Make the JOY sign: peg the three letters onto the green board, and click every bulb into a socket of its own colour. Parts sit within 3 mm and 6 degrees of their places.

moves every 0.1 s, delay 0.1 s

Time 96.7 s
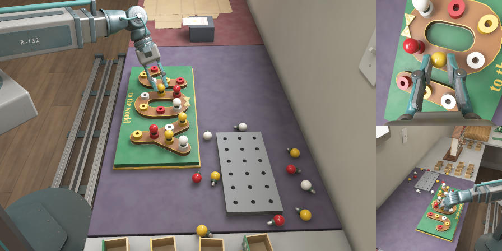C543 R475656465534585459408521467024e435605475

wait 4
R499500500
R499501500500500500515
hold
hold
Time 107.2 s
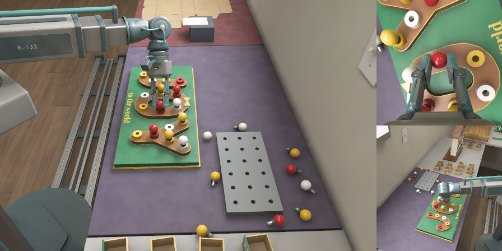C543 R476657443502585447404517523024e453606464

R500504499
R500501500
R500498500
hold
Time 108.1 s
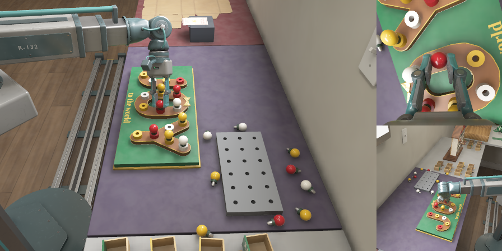C543 R476657443501585448404516523024e453605463

hold
hold
hold
hold
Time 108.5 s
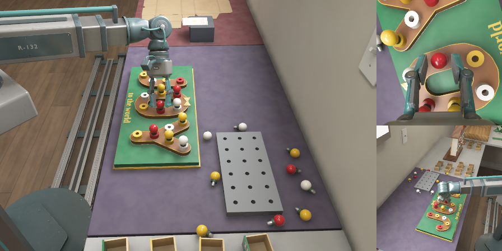C543 R476657443501585448404516523039e453605463

R500491500
R501482499
R504471495504499501500
R510467488508498502500
R522467477513497503500
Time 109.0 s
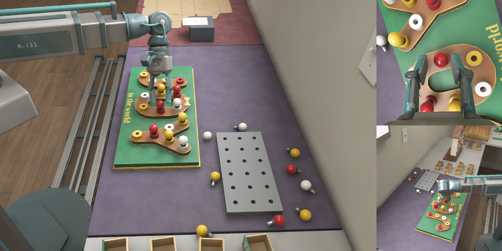C543 R477650442501586450404515523039e454598460

R533471466516496503500
R541478458517496503500
R544485454518495503500
R544491453518495503500
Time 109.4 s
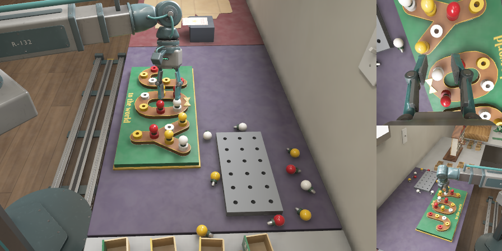C543 R488641431499594467402507521039e466587442

R545494452518495503500
R545497452518495502500
R546499452518495502500
R546501452519495501500
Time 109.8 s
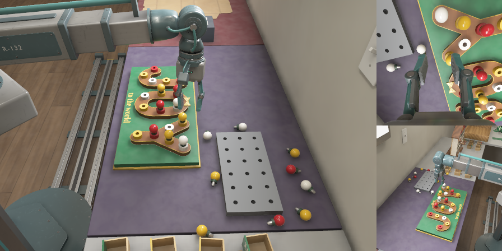C543 R504639415497599488401499516039e483584418

R546503452519495501500
R545504452519495501500
R545506453518495501500
R545507453518495501500
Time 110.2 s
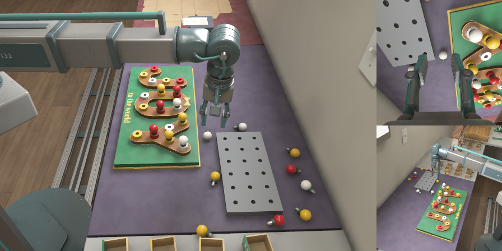C543 R522640396495599513401494508039e500585393

R545508453519495500500
R545508452519495500500
R545509452519495500500
R545511453519495499500
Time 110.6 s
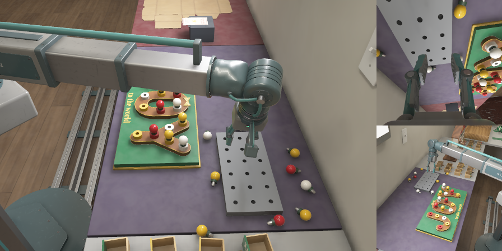C543 R537643380493594535400492501039e517590368

R545513453519495499500
R544514453519496499500
R544515453519496499500
R544516454519496498500
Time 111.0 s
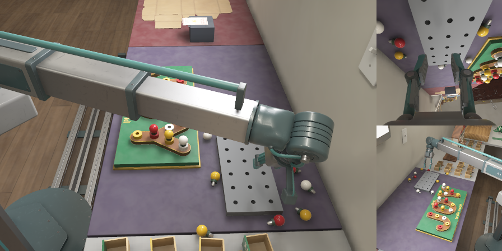C543 R553647364491583555400494494039e534599342

R543518455518496498500
R540520458517497498500
R536521463516497498500
R526522472513498498500
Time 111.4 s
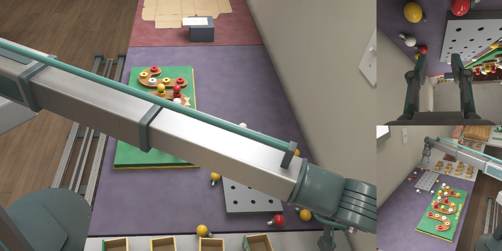C543 R567654350490570571401498488039e550612320

R518520481509499499500
R509514490
R504506497502500500500
R501501500
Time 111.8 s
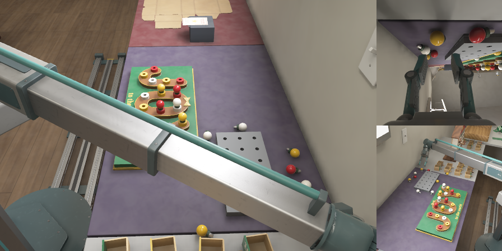C543 R572659345490564576401499487039e555620313

hold
R500500500
hold
R500503501
R500510504500499499500
R500516506
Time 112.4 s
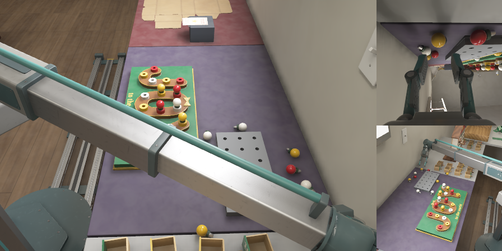C543 R572659345490564576401500487039e555620313

R500519507
R500519507
R499517506
R499513504
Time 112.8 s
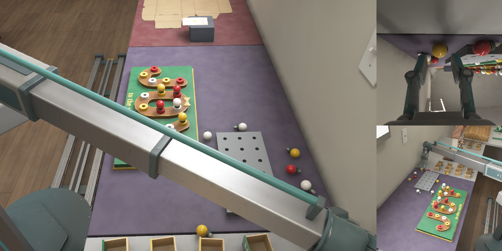C543 R572666347490564576401500486039e555626315

R500508503
R500504502
R500502501
hold
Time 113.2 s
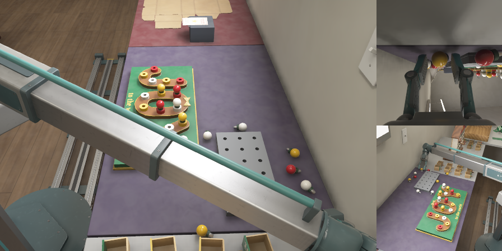C543 R571668348490564576401501486039e555628316

R500501500500500500461
R500500500
R500500500
hold
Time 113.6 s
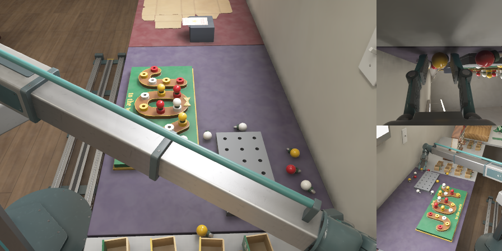C543 R571669348490564576401501486025e555628316

hold
hold
hold
hold
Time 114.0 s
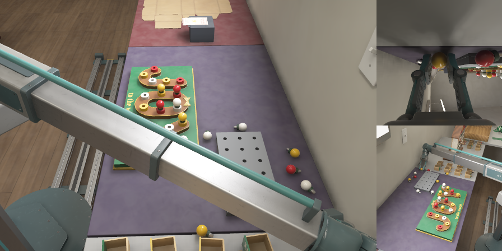C543 R571669348490564576401501486024e555628316

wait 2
R500491500
R498483501
R488476506499496495500
R476474514499490489500
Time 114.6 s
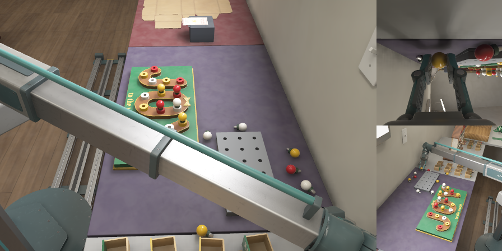C543 R570664349490564576401502485024e554624317

R461476523500484482500
R450479529500480478500
R443482532500477476500
R441483534500476475500
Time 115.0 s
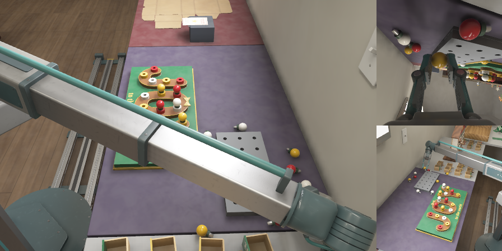C543 R555657357490567573410524465024e539616327

R441486535500476475500
R440488535500476475500
R440489535500475475500
R440489535500474476500
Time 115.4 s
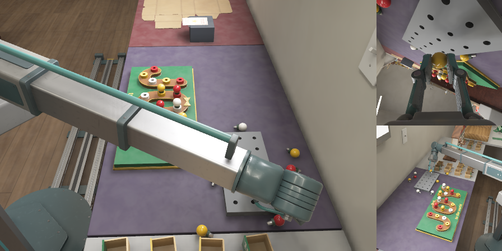C543 R534652369490570570434548442024e518610340

R440490534500474476500
R440491534500474477500
R439492534500474477500
R439492535500474477500
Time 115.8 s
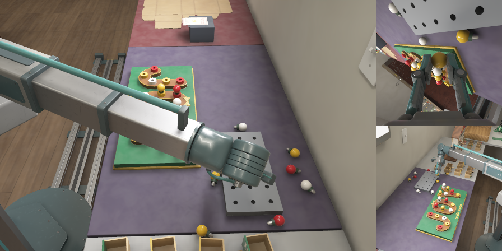C543 R511648382489574566475563426024e497605353

R439493535500474477500
R440494535500473477500
R440496535500473478500
R440497535500473478500
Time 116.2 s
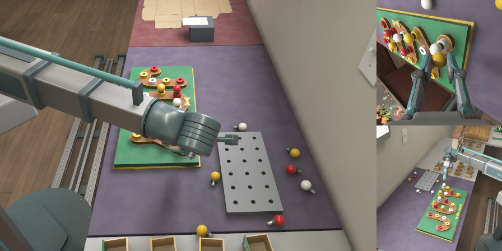C543 R493647393489577563512564424024e476601366

R439499535500472479500
R440500534500472479500
R443503532500474480500
R449506529501476482500
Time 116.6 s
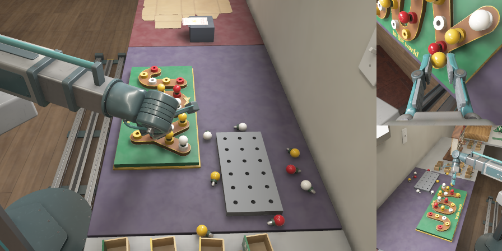C543 R472647405489579560551556435024e455600379

R460510523501481487500
R473513516500486491500
R486511508500493495500
hold
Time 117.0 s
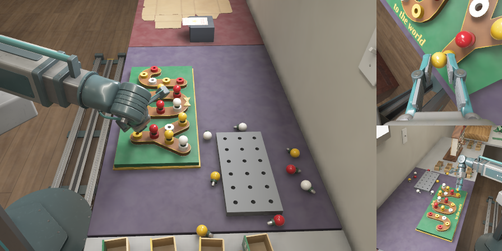C543 R461651411489580558569549446024e444602386

hold
hold
R501501500
R501503499
R501505499
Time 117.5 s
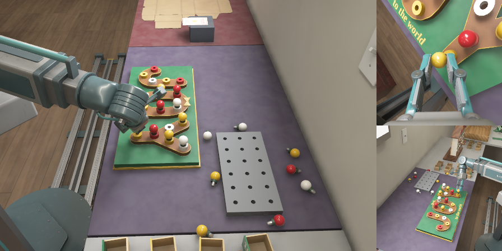C543 R461651411489580558569549446024e443603386

R500507499
R500509500
R500510500
R500511501
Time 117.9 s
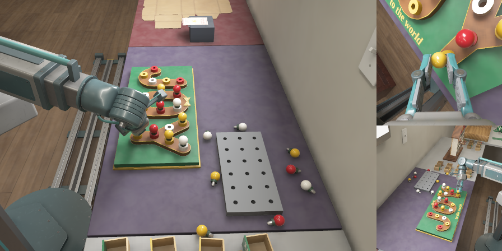C543 R461654411489580559569549446024e444605386

R499511501
R499510502
R499511502
hold
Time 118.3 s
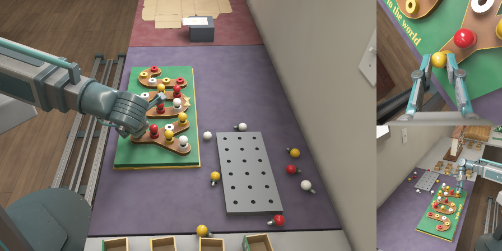C543 R461655411490580559569548447024e443607386

hold
R500507502
R500504501
R500501501
R500498500
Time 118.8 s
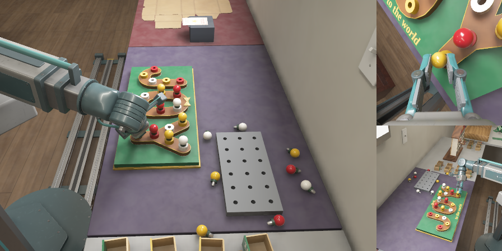C543 R461656411489580559569548447024e443607386

hold
hold
hold
hold
R500500500
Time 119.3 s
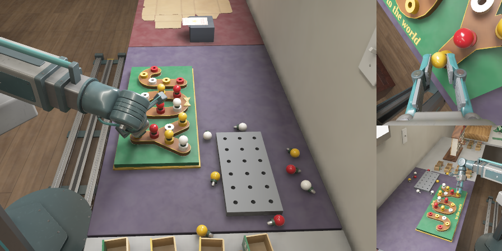C543 R461655411489580558569548446024e444606386

R500501500500500500515
hold
hold
hold
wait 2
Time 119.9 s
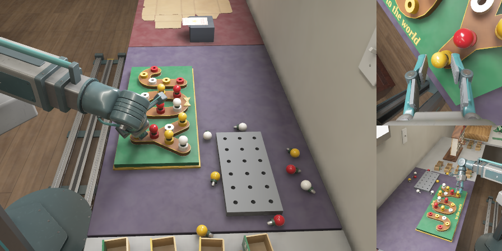C543 R461655411489580558569548446039e444606386

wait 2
R500492500
R501484499500499499500
R504479493497496496500
R509480485494492491500
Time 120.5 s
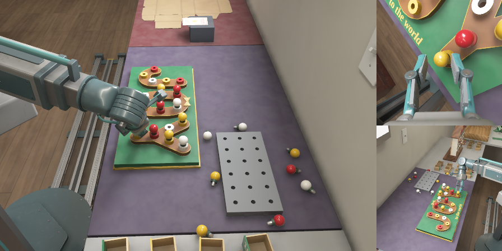C543 R461650410490582557572546447039e444603386

R515485475490487486500
R520490468487484482500
R523495465485481481500
R523498463483480481500
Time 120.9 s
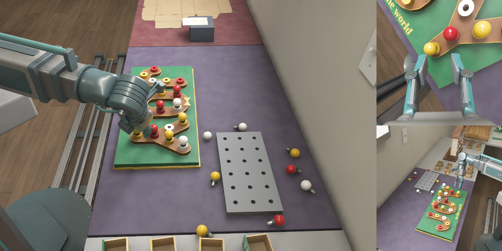C543 R467647401497589545586525456039e446595384

R523500463483480482500
R523501462482479483500
R523502463481479485500
R524503463480479486500
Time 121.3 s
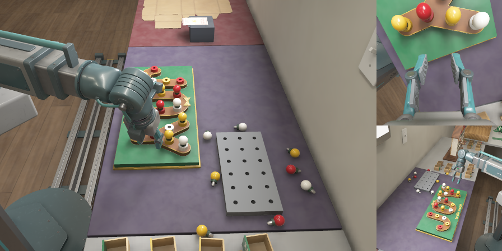C543 R476647386508597523598497479039e448592382

R523504463480479487500
R523505462480478488500
R523505462479478489500
R523506463478478490500
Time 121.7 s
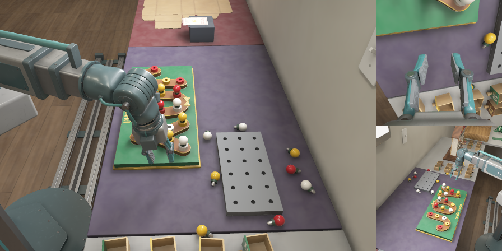C543 R484649373519598503598481508039e450593381

R523506463478478491500
R523507463477479493500
R523507463476479494500
R523508464476479495500
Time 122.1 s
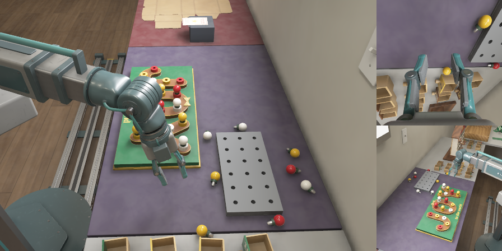C543 R491651362528595486591479534039e452596379

R523509464475480496500
R522511464475480497500
R521511466476482498500
R518512470478484499500
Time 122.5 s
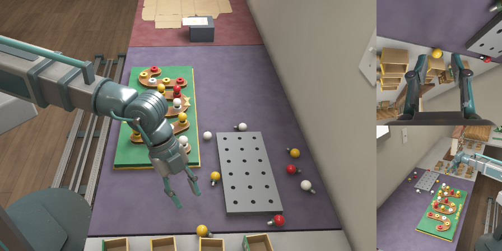C543 R499654350537587467579489560039e455603378

R515511477483488499500
R511512484488492500500
R506508491493495500500
hold
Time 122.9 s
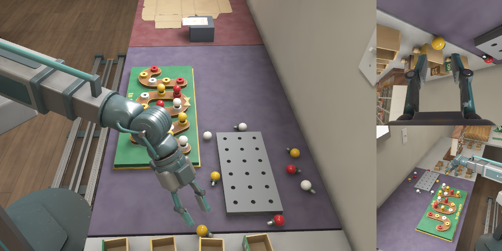C543 R504658343542580458571500570039e457609376

R500501499
hold
hold
R502507498
R503513496
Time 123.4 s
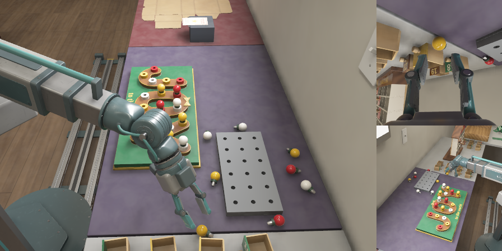C543 R504659343542580457571500571039e457610376

R505519495
R504520495
R503518497
R503515497
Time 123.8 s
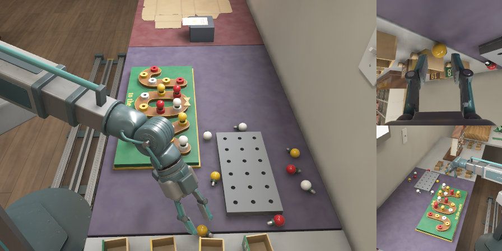C543 R505665341542580457571500571039e458615375

R502511498
R501507499
R500503499
R500501500
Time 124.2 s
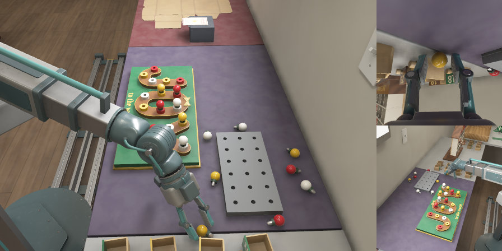C543 R506668341542580457571500570039e459618374

R500500500500500500461
hold
R500500500
hold
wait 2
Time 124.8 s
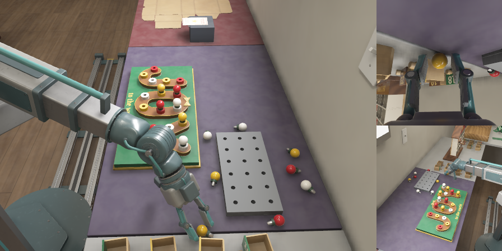C543 R506668341542580457571500570037e459618374

hold
hold
hold
hold
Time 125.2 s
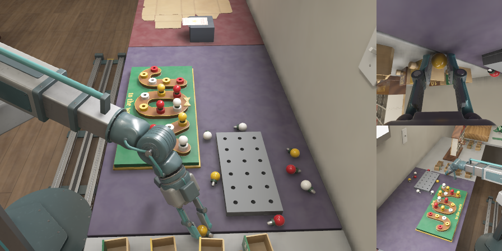C543 R506668341542580457571500570024e459618374

hold
hold
R500491500
R500482501
R496473509505502501500
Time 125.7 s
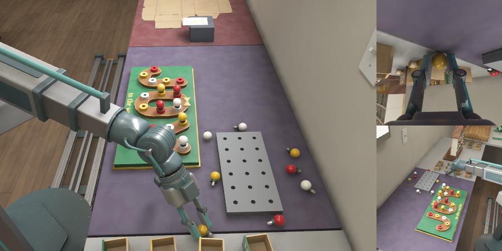C543 R506666341542580457571500570024e459616374

R492469520511505502500
R485468536518509504500
R480470549522512505500
R476474558524513507500
